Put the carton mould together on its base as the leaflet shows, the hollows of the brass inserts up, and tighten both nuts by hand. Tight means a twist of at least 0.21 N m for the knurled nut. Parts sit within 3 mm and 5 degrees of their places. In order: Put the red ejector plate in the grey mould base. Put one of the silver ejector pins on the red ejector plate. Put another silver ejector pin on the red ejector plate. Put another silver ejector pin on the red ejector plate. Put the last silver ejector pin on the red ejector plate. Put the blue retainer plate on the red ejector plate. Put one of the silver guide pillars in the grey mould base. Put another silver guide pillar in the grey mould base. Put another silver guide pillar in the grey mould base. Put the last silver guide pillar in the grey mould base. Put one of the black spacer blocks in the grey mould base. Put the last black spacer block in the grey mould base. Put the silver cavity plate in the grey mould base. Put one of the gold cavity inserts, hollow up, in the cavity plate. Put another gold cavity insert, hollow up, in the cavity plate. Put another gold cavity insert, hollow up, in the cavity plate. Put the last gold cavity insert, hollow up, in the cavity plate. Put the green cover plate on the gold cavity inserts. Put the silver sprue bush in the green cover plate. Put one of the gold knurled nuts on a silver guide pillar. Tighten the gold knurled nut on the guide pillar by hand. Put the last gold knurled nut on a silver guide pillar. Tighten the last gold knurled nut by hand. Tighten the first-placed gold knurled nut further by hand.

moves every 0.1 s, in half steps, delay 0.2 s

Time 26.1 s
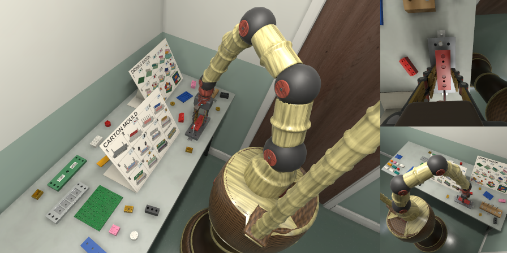C549 R539734466500600499589500454039e560573419

R500504498
R501502496
R501502496
R500502498
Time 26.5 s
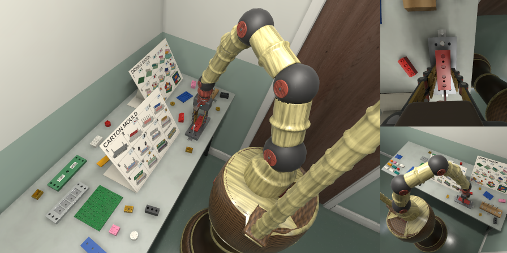C549 R538736466501600499589499455039e559574419

R500502498
R500504498
R500504498
R500502498
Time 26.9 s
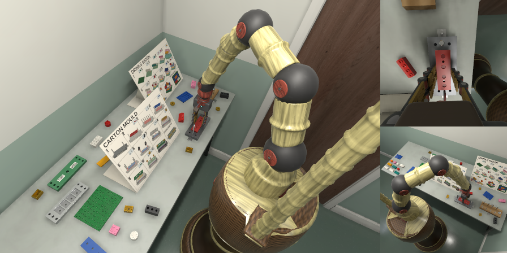C549 R539737465501600499589499455039e558575420

hold
hold
R501498496500500500512
hold
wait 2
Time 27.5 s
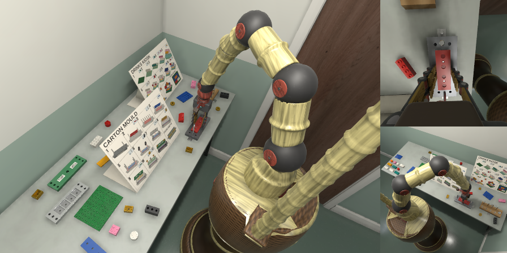C549 R539738466501600499589499455039e558576421

hold
hold
hold
hold
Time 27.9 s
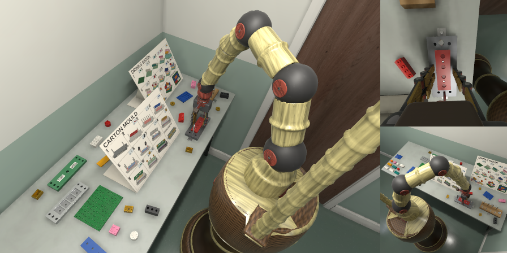C549 R539738465501600499589499455052e558576421

hold
R500476498
R500450500
R500426502
R504416507500500500466
R513424532
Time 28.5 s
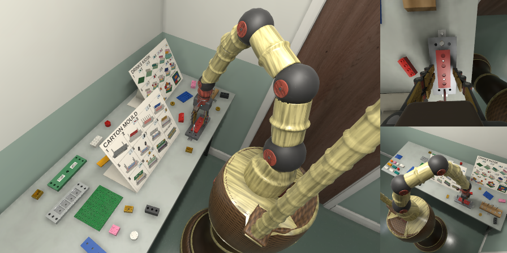C549 R538734466501600500589499455052e559573418

R522440561
R529462583
R532478596500500500500
R534492597
